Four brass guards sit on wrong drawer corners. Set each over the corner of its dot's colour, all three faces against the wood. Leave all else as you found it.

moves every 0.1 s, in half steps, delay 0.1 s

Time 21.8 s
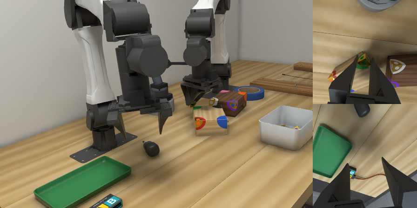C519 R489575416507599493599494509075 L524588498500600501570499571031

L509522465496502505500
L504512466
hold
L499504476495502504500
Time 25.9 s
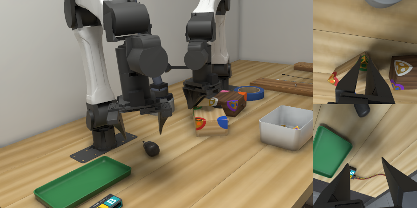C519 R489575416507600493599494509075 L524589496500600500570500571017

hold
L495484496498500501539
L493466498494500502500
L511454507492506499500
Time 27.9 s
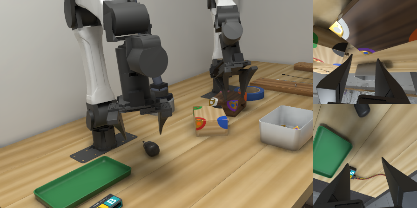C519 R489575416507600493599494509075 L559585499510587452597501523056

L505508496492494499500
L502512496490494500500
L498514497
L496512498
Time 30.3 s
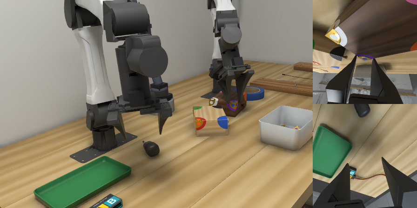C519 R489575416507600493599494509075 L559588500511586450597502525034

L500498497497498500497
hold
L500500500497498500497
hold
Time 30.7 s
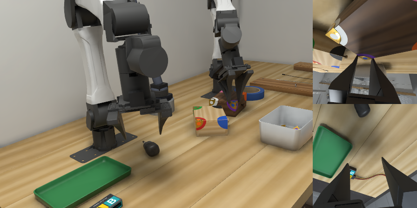C519 R489575416507600493599494509075 L559588500511585449597502525031

hold
L500500500497498500496
L500500500497498500509
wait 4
L502494496500500500500
L504486489502500499500
L507468482502496499500
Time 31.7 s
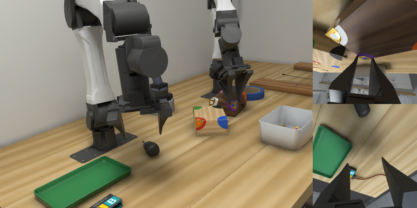C519 R489575416507600493599494509075 L559588500511585449597502525031

L505448471502492499500
L492436448502484499500
L480434425502474499500
L466450394504456499500
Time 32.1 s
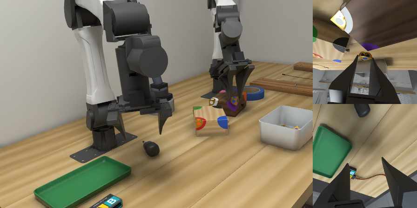C519 R489575416507600493599494509075 L559582495512585448596503527031

L454472369506442498500
L449492355504430499500
L452508353503422498500
L462524375500426497500
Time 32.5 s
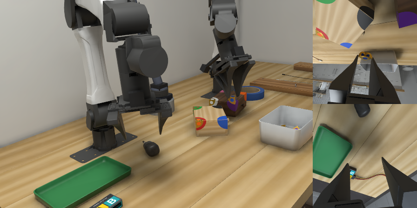C519 R489575416507600493599494509075 L551577474522585452588503547031

L473536407501436494500
L486550450504450495500
L499558486
L504548505
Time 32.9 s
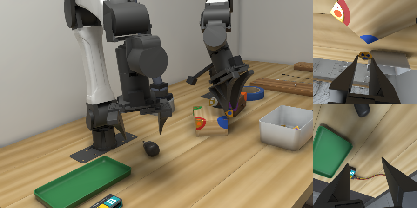C519 R489575416507600493599494509075 L547582462532585459575503566031

hold
L505522506
hold
L501516504
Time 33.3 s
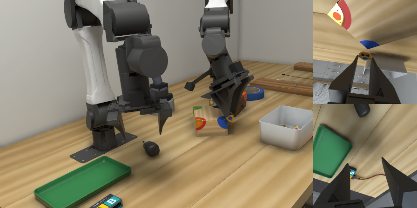C519 R489575416507600493599494509075 L547584462535585461572503569031

L498506504499498498500
L495496506494498499500
L490502513
L486508521
L482508522
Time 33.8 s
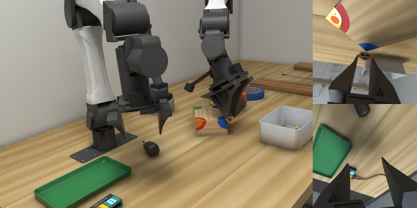C519 R489575416507600493599494509075 L547586464535585462572502570031

L481504517
L483496511
L486492505
hold
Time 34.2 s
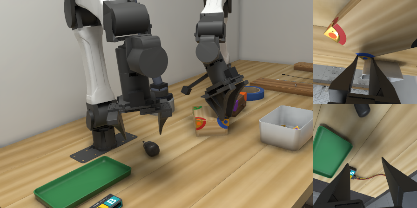C519 R489575416507600493599494509075 L544588466535585461572502569031

hold
hold
L497490502494498499510
L497490502494498499503
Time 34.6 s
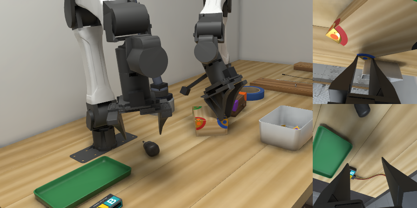C519 R489575416507600493599494509075 L544588466535585460572503570032

L497490502494498499510
hold
hold
hold
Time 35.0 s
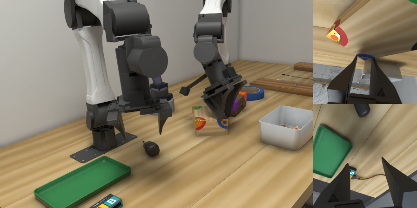C519 R489575416507600493599494509075 L544588466536585460571503570034

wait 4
L505496494498500501500
L510502487504500502500
L515504481
L518504478505500504500
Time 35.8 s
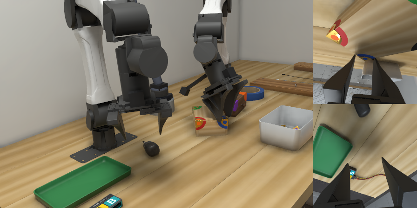C519 R489575416507600493599494509075 L545588466536585461571503570042

L519506475
L517510482508500504495
L513512490
L507510492508502501477
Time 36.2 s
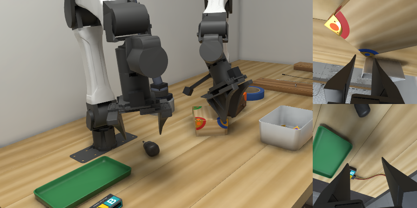C519 R489575416507600493599494509075 L547588463535585461570503571037

L504508495507502502500
hold
hold
hold
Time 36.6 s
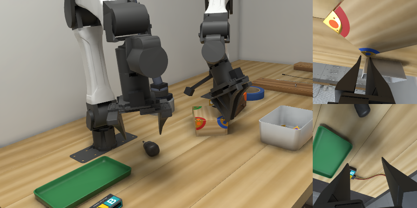C519 R489575416507600493599494509075 L548588462535586462570503571018

L497508512506500501500
L492506522
L492502529504498499500
L493500533502496499500
L496498534
L495492529500496497500
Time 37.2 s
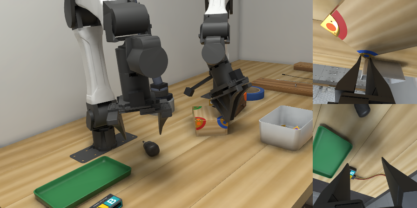C519 R489575416507600493599494509075 L547589464535586463570502571018

L496486521
hold
hold
hold
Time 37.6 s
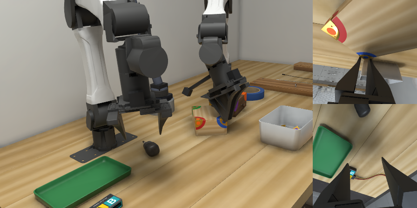C519 R489575416507600493599494509075 L546589465535586463570502572018

L507474502497500500539
L509460493497502500500
L506450488501510502500
L499442486507522502500
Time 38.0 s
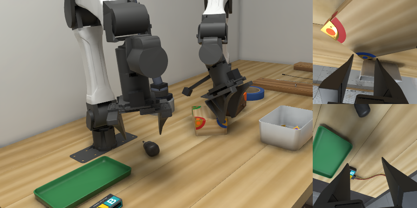C519 R489575416507600493599494509075 L547588466536586464569501572057

L475440487515550506500
L452452497525580509500
L431472505529614508500
L416492512531642507500
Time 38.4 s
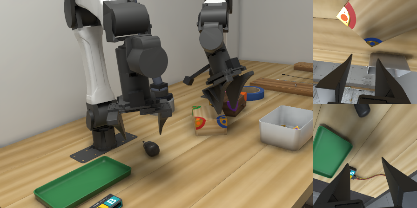C519 R489575416507600493599494509075 L543579462525588459582502556057

L409500523522664506500
L405498531512676506500
L402498530498680507500
L406498522483676511500
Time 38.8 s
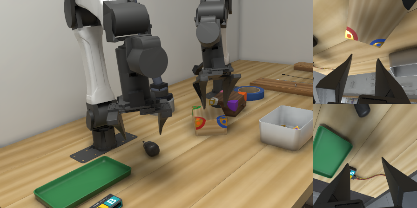C519 R489575416507600493599494509075 L533579465497592461600502497057

L419506520473656511500
L433508511469630512500
L454508500469594512500
L471510492
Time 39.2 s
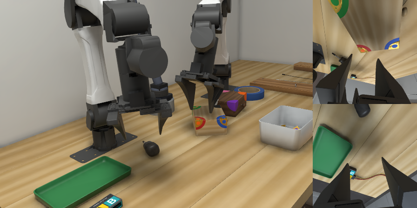C519 R489575416507600493599494509075 L525582469472590466582504443057

L483504488
hold
L491488489
L493484491
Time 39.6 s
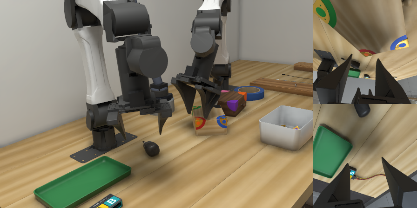C519 R489575416507600493599494509075 L524585469466588466573502432057

L495484494491506505494
L499490498
L504494502495502504500
L505502504
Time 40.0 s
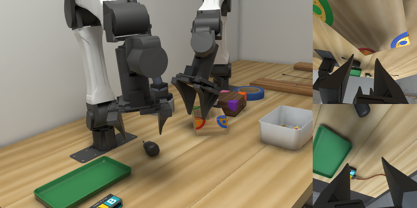C519 R489575416507600493599494509075 L524585468465587465572502431051

L507506502492502503500
L506504498491504505500
L505502496
hold
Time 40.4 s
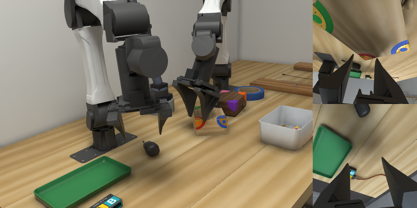C519 R489575416507600493599494509075 L525588469465587466572502431051

hold
hold
hold
L499484493491502505497
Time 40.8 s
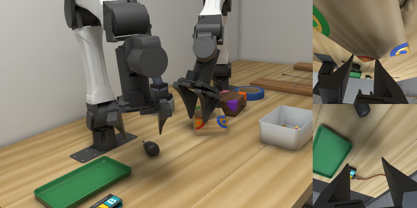C519 R489575416507600493599494509075 L525589469464587465572501430051

L499486496492502503496
hold
L500486497492502503497
hold
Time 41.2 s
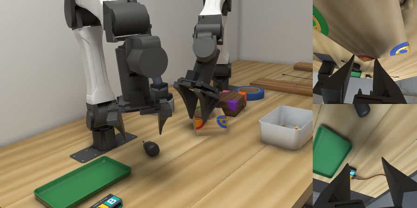C519 R489575416507600493599494509075 L525589468464586465572501430044

L500486497492502503497
hold
L499484496494502502497
hold
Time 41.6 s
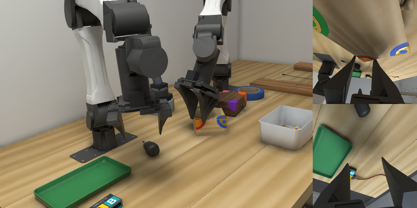C519 R489575416507600493599494509075 L525588468464586464572501430038

L502486499495502504497
hold
L502486499495502504497
hold
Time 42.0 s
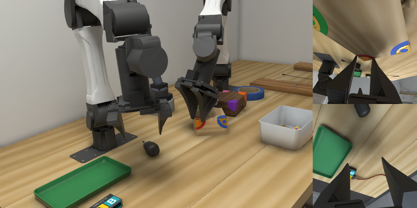C519 R489575416507600493599494509075 L524588468463586464571501430032

L503488500497502502497
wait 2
L495476496
L489464493495500504500
L491440492495494504500
L499416496498484501500
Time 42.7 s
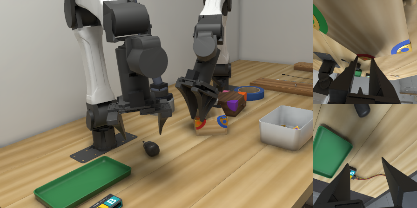C519 R489575416507600493599494509075 L524588468463586464571501430030

L521404511511462501500
L548408536526436500500
L578436578545404496500
L603470617561376493500
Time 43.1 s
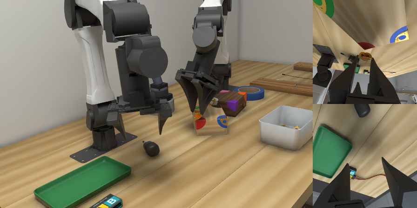C519 R489575416507600493599494509075 L524580467465586462576503435030

L625494641567350489500
L632506651565334485500
L634510657557324482500
L631506656546318474500
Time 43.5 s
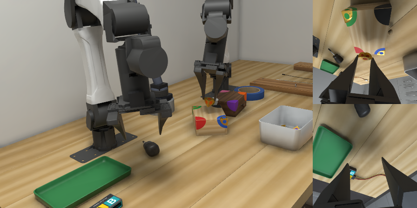C519 R489575416507600493599494509075 L539577481486595471599511490030

L629500648531316468500
L629496643518316461500
L629496638504316456500
L628496633494318449500
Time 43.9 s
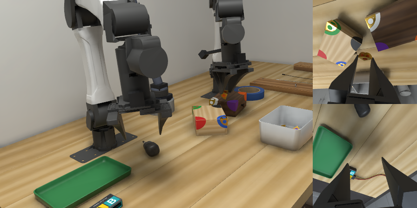C519 R489575416507600493599494509075 L553578497509599486586500552030

L626498630482324443500
L620502619473334440500
L606512598468356442500
L589522573467380447500
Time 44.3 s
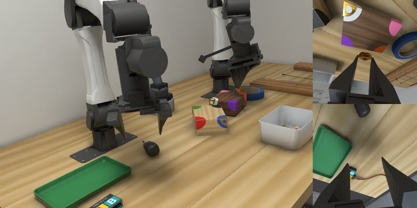C519 R489575416507600493599494509075 L568578514534594500529490595030

L564530544473414458500
L543532523
L526524508
hold
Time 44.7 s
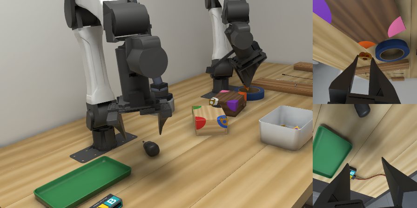C519 R489575416507600493599494509075 L576582524549587510484498599030

hold
hold
L504510495496496495500
L499518498499498496500
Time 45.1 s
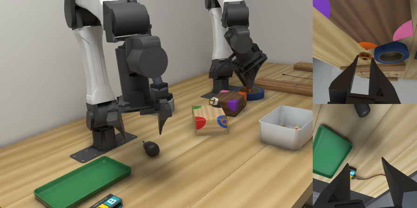C519 R489575416507600493599494509075 L578583524551585511477501597030

L494526499499498496500
L488534497499496496500
L479538496499496498500
L472536494498494501500
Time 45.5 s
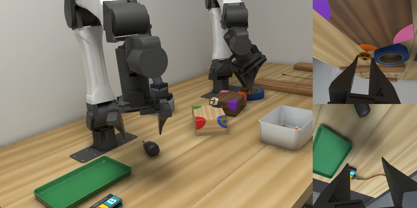C519 R489575416507600493599494509075 L577585524552585511476502597030

L474528495
hold
L483514498
L488512501500496503500
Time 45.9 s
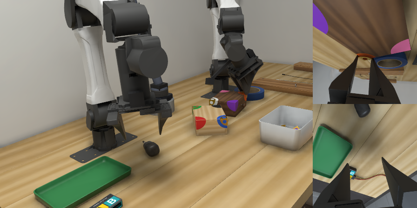C519 R489575416507600493599494509075 L574588523552585511476502597030

hold
L491510502
hold
L491510502502498503504
hold
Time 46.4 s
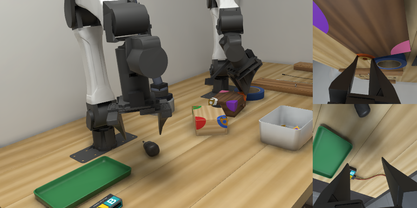C519 R489575416507600493599494509075 L574588523552585511475503597030

L491510502502498503510
hold
hold
hold
L501506502498500504500
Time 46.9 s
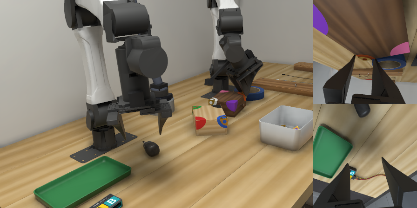C519 R489575416507600493599494509075 L573589523552585511474503597042

L508506504
L516506505496500505500
L521506507498502507500
L522502506
L517502502498504507495
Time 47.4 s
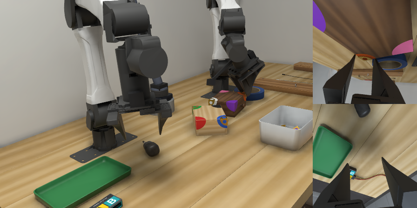C519 R489575416507600493599494509075 L576589524551585512473503596042

L511502501
L504504502499504506480
L502504503
L502504503
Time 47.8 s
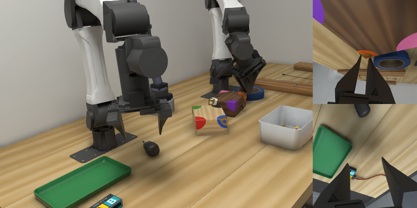C519 R489575416507600493599494509075 L578589524550586511473503596017

L501504504498502504500
L500504503
hold
hold
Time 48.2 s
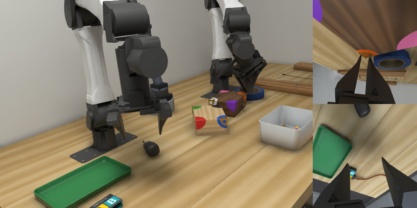C519 R489575416507600493599494509075 L578589524549586511474503596017

L493500498498500501500
L488498497501498502500
L481498495
L475498494
L475496494
L479496493
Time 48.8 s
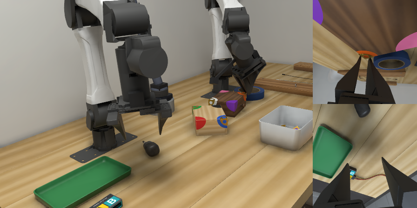C519 R489576416507600493599494509075 L577589524550586511475502597017

L485494494
hold
hold
hold
